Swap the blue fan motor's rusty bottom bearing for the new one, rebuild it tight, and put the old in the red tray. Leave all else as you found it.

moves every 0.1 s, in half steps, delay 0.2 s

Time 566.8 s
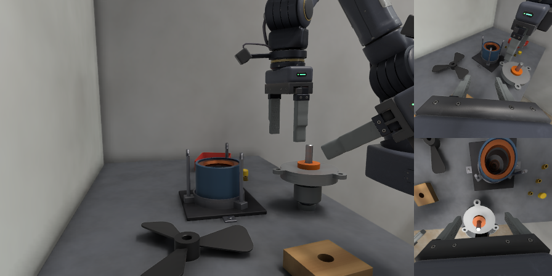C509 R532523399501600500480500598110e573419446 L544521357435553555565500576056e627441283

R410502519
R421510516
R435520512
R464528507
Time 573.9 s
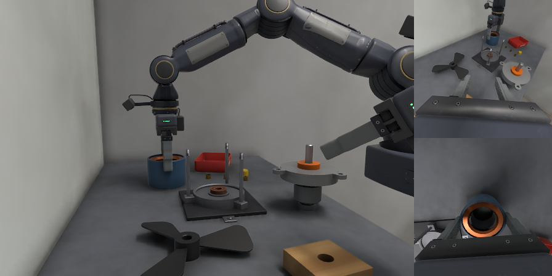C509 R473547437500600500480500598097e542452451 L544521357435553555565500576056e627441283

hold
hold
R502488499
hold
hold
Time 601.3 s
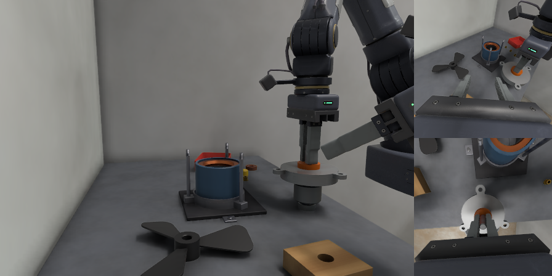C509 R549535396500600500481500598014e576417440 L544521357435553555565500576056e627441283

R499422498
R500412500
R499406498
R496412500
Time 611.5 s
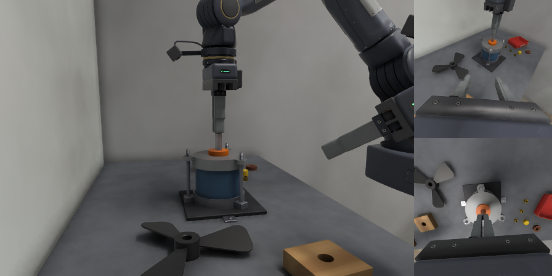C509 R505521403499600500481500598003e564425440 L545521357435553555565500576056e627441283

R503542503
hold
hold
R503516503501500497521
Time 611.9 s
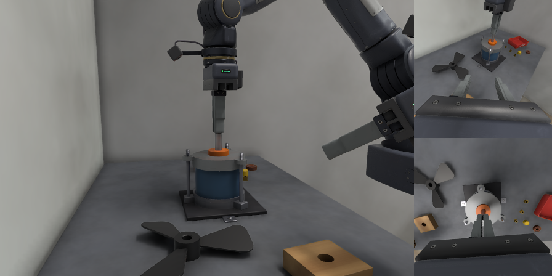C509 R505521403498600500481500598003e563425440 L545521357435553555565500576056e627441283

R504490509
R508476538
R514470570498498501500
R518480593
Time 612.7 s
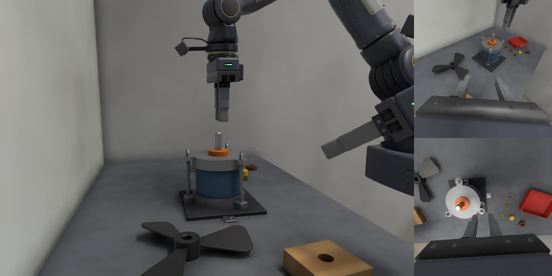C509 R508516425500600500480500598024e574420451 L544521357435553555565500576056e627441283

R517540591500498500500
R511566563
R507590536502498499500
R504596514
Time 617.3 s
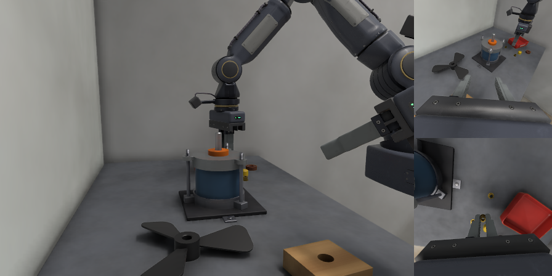C509 R511541449500600500441500581012e568426460 L544521357435553555565500576056e627441283

R490438474500414500500
R480454456500416500500
R474470442500418500500
R468484429500418500500
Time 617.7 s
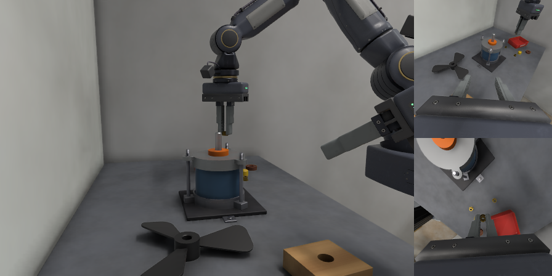C509 R510525444500600500405500530012e573423461 L544521357435553555565500576056e627441283

R464494420500416500500
R462500416500416500500e447534484
R462500416500418500500e446538483
R463498418499418503500
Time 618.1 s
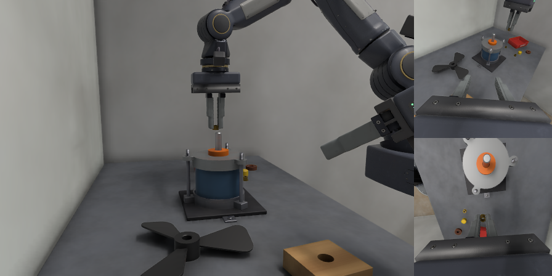C509 R502522428501600500406501467012e563429457 L544521357435553555565500576056e627441283

R463498418499418503500
R465500422500422500500
R469500431500432500500
R481502452498448501500
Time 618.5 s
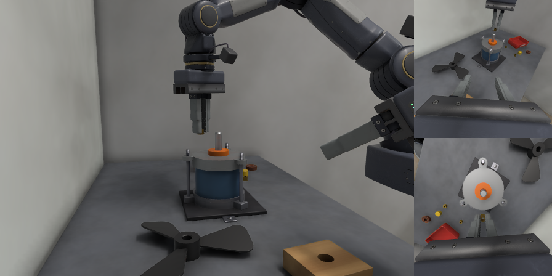C509 R493522410500600500442500418012e552437451 L544521357435553555565500576056e627441283

R491506475498466501500
R498512490500476500500
R498516496501480502500
R502512499501488502500
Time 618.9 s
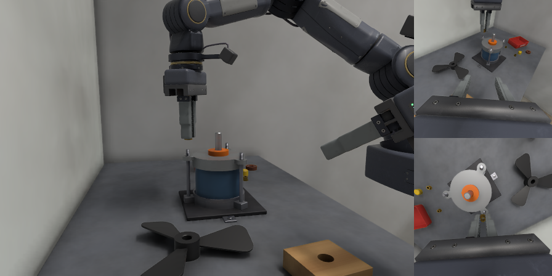C509 R489524401501600500474500403012e548442447 L544521357435553555565500576056e627441283

hold
hold
hold
hold
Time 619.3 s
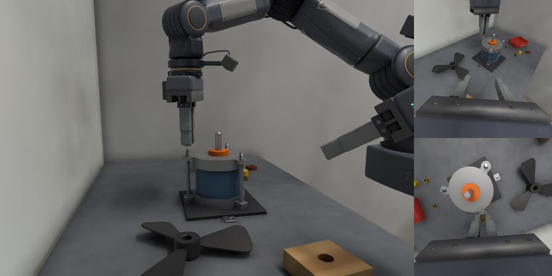C509 R489526400500600500482500402012e547443447 L544521357435553555565500576056e627441283

R500502500
R500506500498500501500
R503508501
R503508501
R503508501
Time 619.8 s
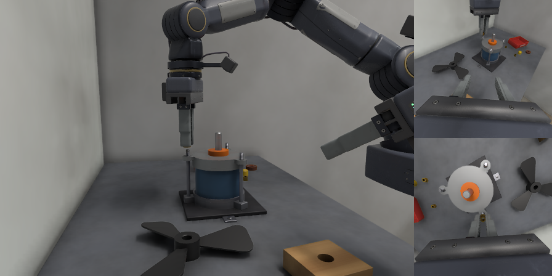C509 R489527400500600500482500402012e547443447 L544521357435553555565500576056e627441283

R502508499
R502508499
R503508501
R503508501
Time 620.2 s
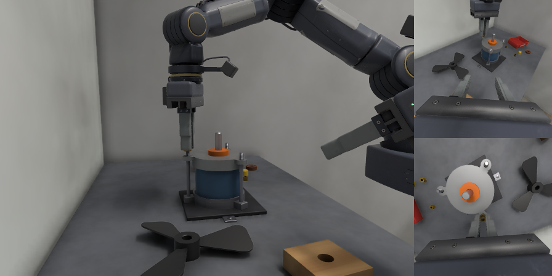C509 R489529400500600500482500402012e547444447 L544521357435553555565500576056e627441283

R500508500
R502498499
R500498500500500500500
hold
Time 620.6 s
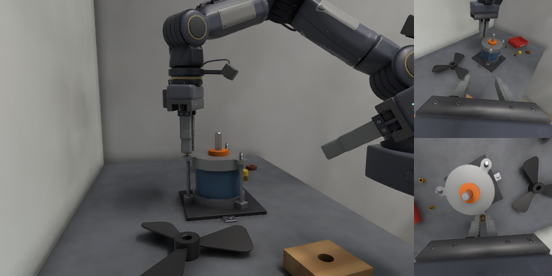C509 R489530400500600500482500402012e546444447 L544521357435553555565500576056e627441283

hold
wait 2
R500498500500504500500
R500498500500510500500
R500498500500526500500
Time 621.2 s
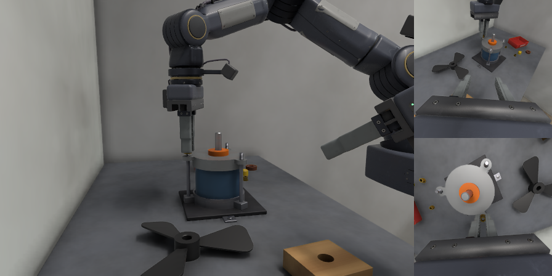C509 R489530400500600500482500402012e546444447 L544521357435553555565500576056e627441283

R500498500500546500500
R500498500500574500500
R500498500500600500500
R501498502500610500500
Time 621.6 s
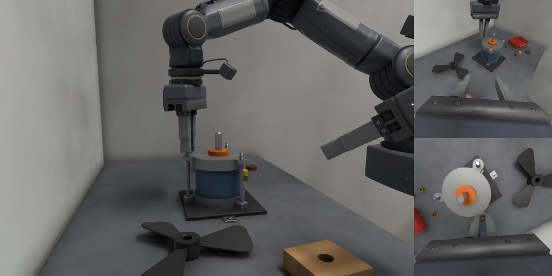C509 R489530400500600500457500410012e547443445 L544521357435553555565500576056e627441283

R501498502500612500500
R501498502500610500500
R501498502500610500500
R501498502500612500500
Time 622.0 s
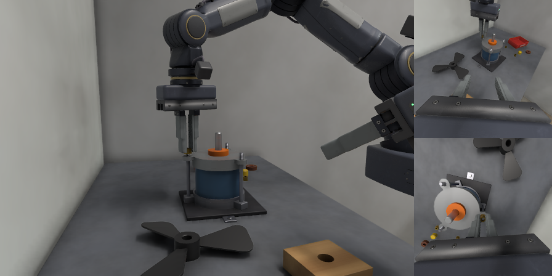C509 R489530400500600500405500470012e549440441 L544521357435553555565500576056e627441283

R501498502500610500500
R501498502500610500500
R503498501500612500500
R503498501500610500500
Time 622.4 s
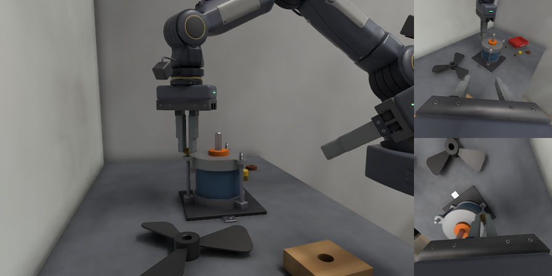C509 R489530400500600500414500551012e551437436 L544521357435553555565500576056e627441283

R503498501500608500500
R503498501500608500500
R503498501500612500500e504498479
R503498501500610500500
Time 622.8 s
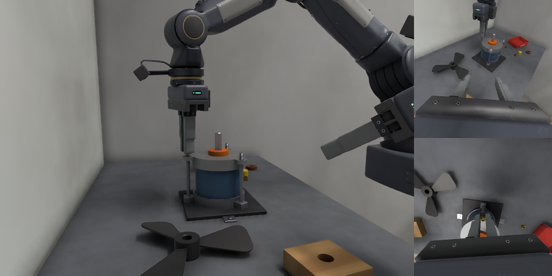C509 R489530400500600500480500598012e552435430 L544521357435553555565500576056e627441283

R503498501500610500500
R503498501500610500500
R503498501500608500500
R503498501500612500500
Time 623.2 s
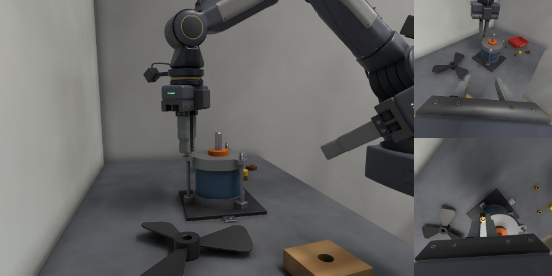C509 R489530401500600500559500581012e554434425 L544521357435553555565500576056e627441283

R502498499500612500500
R502498499500610500500
R502498499500612500500
R502498499500608500500
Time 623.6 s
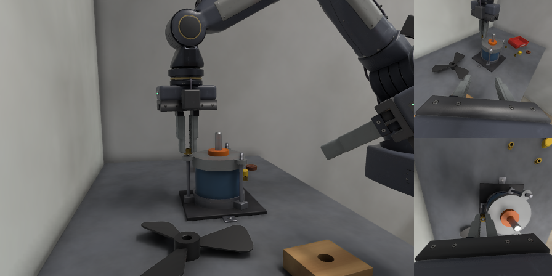C509 R489530401500600500600500510012e556434418 L544521357435553555565500576056e627441283

R502498499500600500500
R502498499500564500500
R502498499500524500500
hold
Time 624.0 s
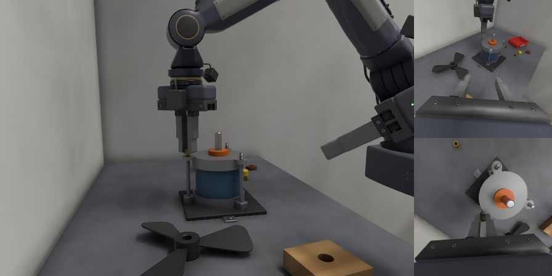C509 R489530401500600500579500438012e557434413 L544521357435553555565500576056e627441283

hold
R500498500500496500510
R500496500500490500509
R500496500500474500500
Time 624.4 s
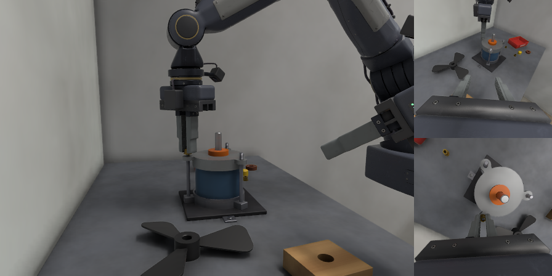C509 R489530401500600500576500435012e557434413 L544521357435553555565500576056e627441283

R502496499500452500500
R502496499500424500500
R502498504500402500500
R502500504500392500500
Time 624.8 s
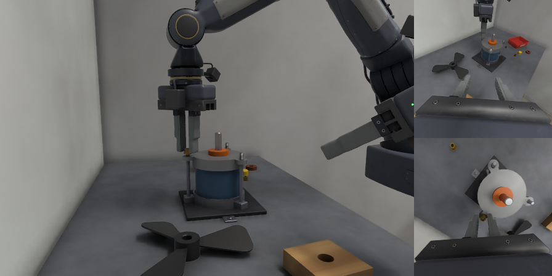C509 R489530400500600500591500458021e557434415 L544521357435553555565500576056e627441283

R503498501500392500500
R503498501500388500500
R503500501500390500500
R503498501500392500500
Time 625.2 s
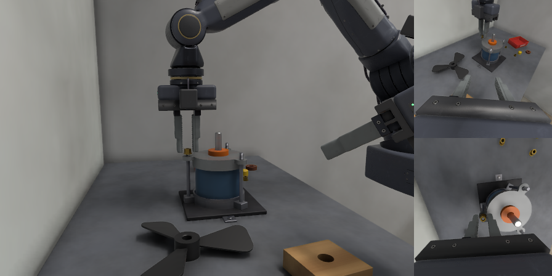C509 R489530400500600501593500537021e555434422 L544521357435553555565500576056e627441283

R502498499500392500500
R502498499500392500500
R501498502500392500500
R501498502500392500500e487512530
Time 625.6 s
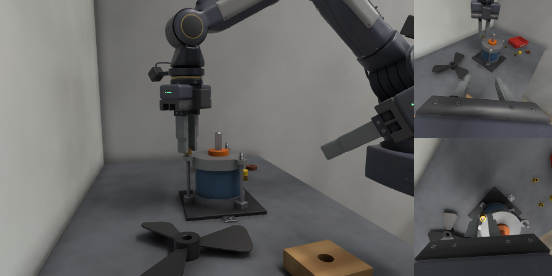C509 R489530400500600500534500594021e553434428 L544521357435553555565500576056e627441283

R503500501500390500500
R503500501500390500500
R502498499500392500500
R500498500500392500500
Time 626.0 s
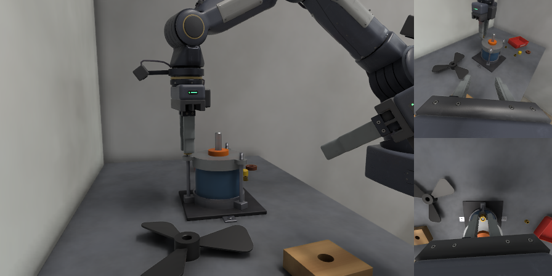C509 R489530401500600500454500589021e551436434 L544521357435553555565500576056e627441283

R503498501500390500500
R503498501500388500500
R503498501500390500500
R502500499500392500500
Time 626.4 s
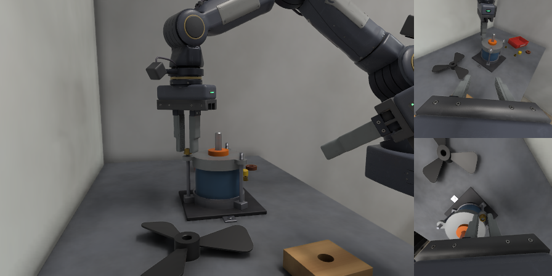C509 R489530401500600500403500525021e550439439 L544521357435553555565500576056e627441283

R502500499500388500500
R502498499500390500500
R503498501498390501500
R503498501498392501500
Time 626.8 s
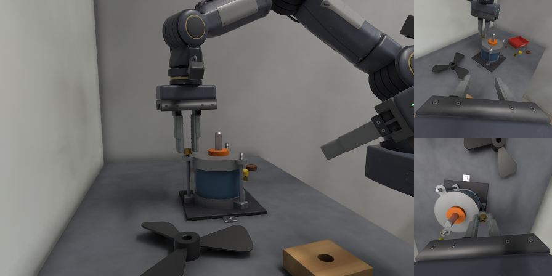C509 R489530401501600500417500445021e548442443 L544521357435553555565500576056e627441283

R503498501501396502500
R502498499501434502500
hold
hold
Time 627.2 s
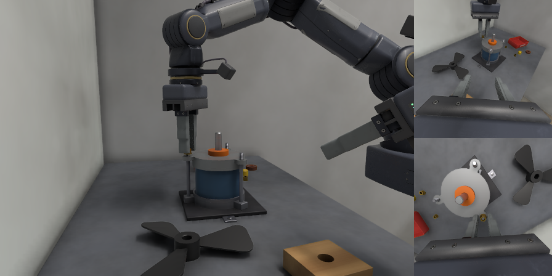C509 R489530400500600500478500403021e547444447 L544521357435553555565500576056e627441283

hold
R503498501500502500480
R503498501500508500500
R502498499500526500500
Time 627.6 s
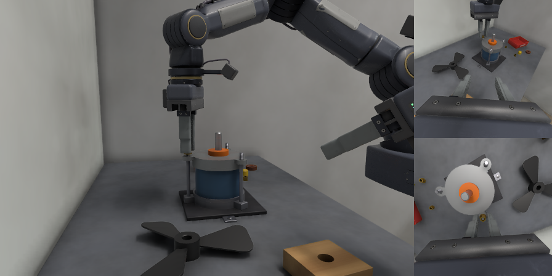C509 R489530401500600500481500402021e547444447 L544521357435553555565500576056e627441283

R500498500500548500500e498500496
R501498502500574500500
R501498502500598500500
R501498502500608500500
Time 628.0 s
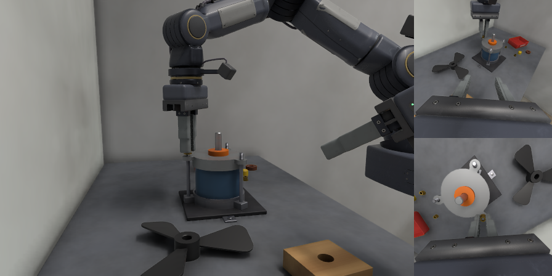C509 R489530400500600500448500414012e547443446 L544521357435553555565500576056e627441283

R501498502500610500500
R501498502500610500500
R501498502500612500500
R501498502500612500500
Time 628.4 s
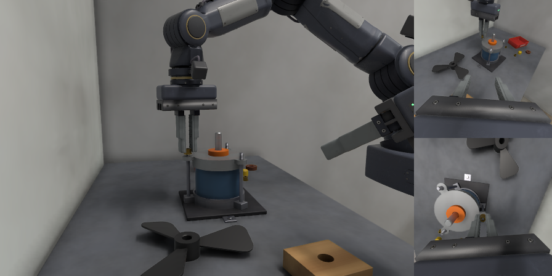C509 R489530400500600499402500480012e549440441 L544521357435553555565500576056e627441283

R501498502500612500500
R503498501500610500500
R503498501502610499500
R503498501500610500500
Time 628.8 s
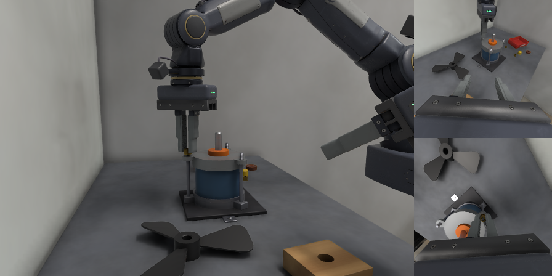C509 R489530400499600500420500560012e551437436 L544521357435553555565500576056e627441283

R503498501500610500500
R503498501500610500500
R503498501500608500500
R503498501500610500500e502500479
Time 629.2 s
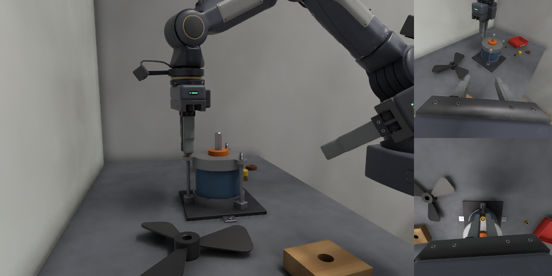C509 R489530401499600500490500600012e552435430 L544521357435553555565500576056e627441283

R503498501500608500500
R503498501500612500500
R503498501500610500500
R502498499500610500500
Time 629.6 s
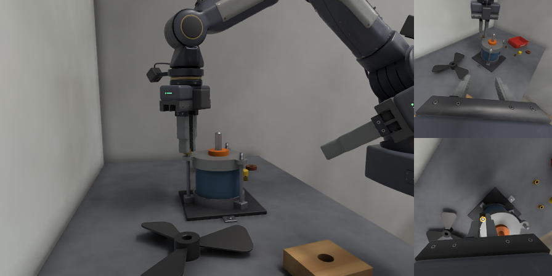C509 R489530401500600501568500574012e554434425 L544521357435553555565500576056e627441283

R502498499500610500500
R502498499500608500500
R502498499500610500500
R502498499500610500500
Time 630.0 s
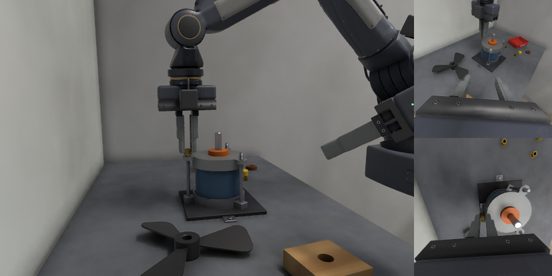C509 R489530401501600500600499499012e555434419 L544521357435553555565500576056e627441283

R502498499500602500500
R502498499501564502500
hold
R500498500500502500500
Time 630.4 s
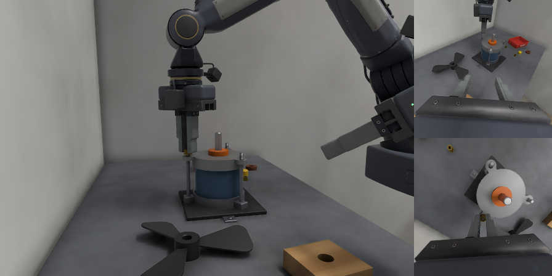C509 R489530401501600500577500436012e557434413 L544521357435553555565500576056e627441283

hold
hold
R500498500498496501510
R500498500498490501508
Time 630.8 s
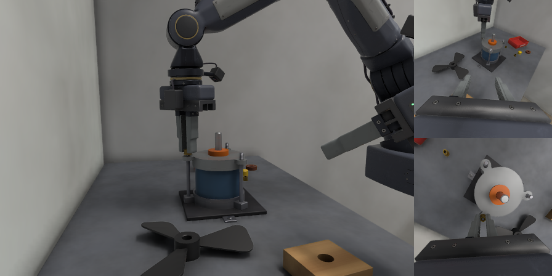C509 R489530401501600500576500435012e557434413 L544521357435553555565500576056e627441283

R500498500500474500500
R502498499500452500500
R503500501500424500500
R503500501498402501500
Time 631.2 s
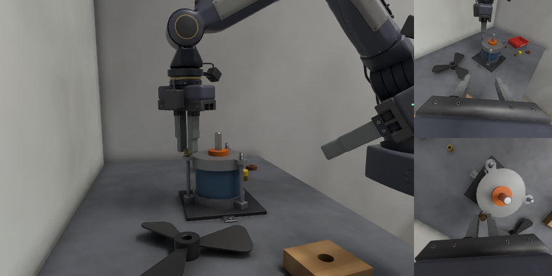C509 R489530400501600500587499451021e556434415 L544521357435553555565500576056e627441283

R501498502498390501500
R501498502500392500500
R503498501500390500500
R503498501500390500500
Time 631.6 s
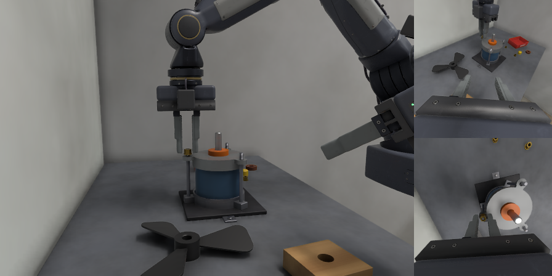C509 R489530400500600500596499527020e555434421 L544521357435553555565500576056e627441283

R503498501500390500500
R503498501500390500500
R501498502500392500500
R501500502500388500500
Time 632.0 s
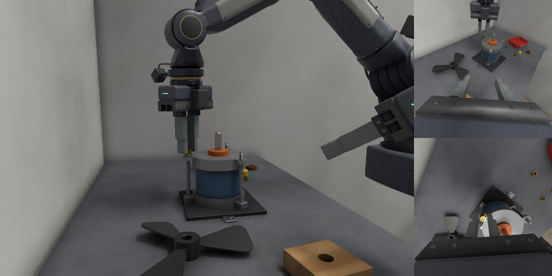C509 R489530401500600501545499589020e553434427 L544521357435553555565500576056e627441283

R502500499500388500500
R502498499500388500500
R503498501500390500500
R503498501500390500500
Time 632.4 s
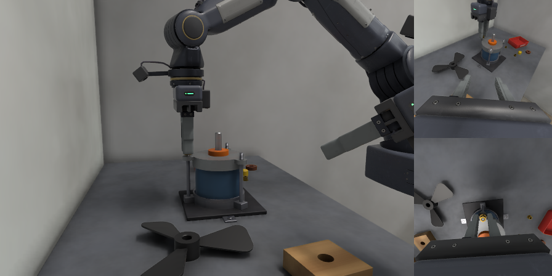C509 R489530400500600500464500593020e552436432 L544521357435553555565500576056e627441283

R503498501500390500500
R502498499500390500500e488516527
R502500499500390500500
R503500501500392500500
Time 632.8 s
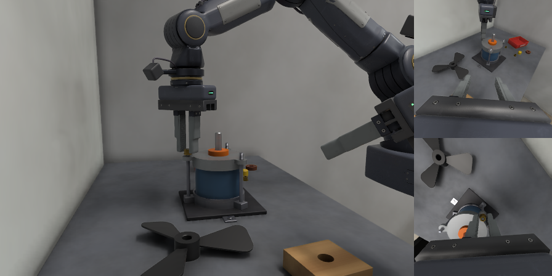C509 R489530400500600500406500534020e550438438 L544521357435553555565500576056e627441283

R503498501500390500500
R503498501500390500500
R502498499500390500500
R502498499500392500500
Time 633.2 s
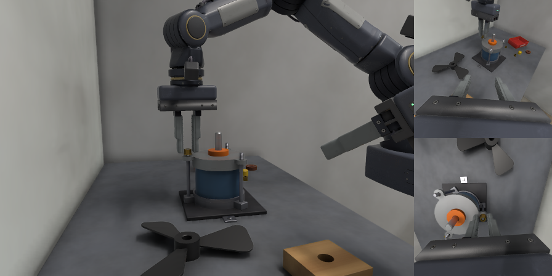C509 R489530401500600500411500454020e548441443 L544521357435553555565500576056e627441283

R501498502500390500500
R503498501500396500500
R502500499498434501500
R503500501500476500500
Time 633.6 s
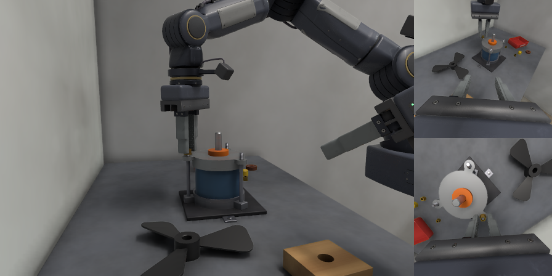C509 R489530401500600500471500404020e547444447 L544521357435553555565500576056e627441283

R503498501500496500500
R502498499
R502498499500502500480
R502498499500504500500
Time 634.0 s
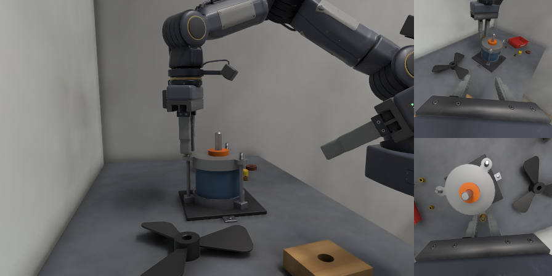C509 R489530401500600500482500402020e546444447 L544521357435553555565500576056e627441283

R503498501500508500500
R503498501500526500500
R503498501500546500500
R502498499500574500500
